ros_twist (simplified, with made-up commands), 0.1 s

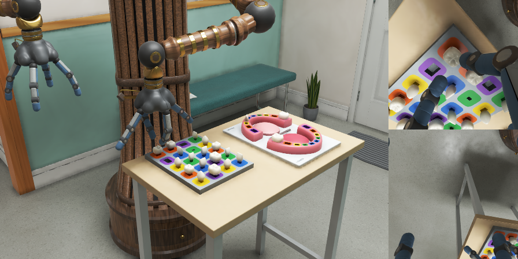R 557 -378 231, 0 0 -100, 0 100 0, 195, tips 0 -110 179, 109 0 179, 0 109 179, -109 0 179. L 646 -17 84, 0 0 -100, -83 -55 0, 30, tips 0 25 178, 146 0 158, 0 -25 179, -145 0 158. Base. Camera 1859 -44 689, -89 11 -43, 13 99 -2

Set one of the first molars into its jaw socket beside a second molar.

right_twist: {linear: {x: 0.000, y: 0.000, z: 0.000}, angular: {x: 0.00, y: 0.00, z: 0.00}}
right_gripper: {position: 0.195}
right_thumb: {thumb_x: 0.000, thumb_y: 0.000, thumb_z: 0.000}
right_index: {index_x: 0.000, index_y: 0.000, index_z: 0.000}
right_middle: {middle_x: 0.000, middle_y: 0.000, middle_z: 0.000}
right_ring: {ring_x: 0.000, ring_y: 0.000, ring_z: 0.000}
left_twist: {linear: {x: 0.000, y: 0.000, z: 0.000}, angular: {x: 0.00, y: 0.00, z: 0.00}}
left_gripper: {position: 0.031}
left_thumb: {thumb_x: 0.000, thumb_y: 0.000, thumb_z: 0.000}
left_index: {index_x: 0.000, index_y: 0.000, index_z: 0.000}
left_middle: {middle_x: 0.000, middle_y: 0.000, middle_z: 0.000}
left_ring: {ring_x: 0.000, ring_y: 0.000, ring_z: 0.000}
cmd_vel: {linear: {x: 0.000, y: 0.000}, angular: {z: 0.00}}
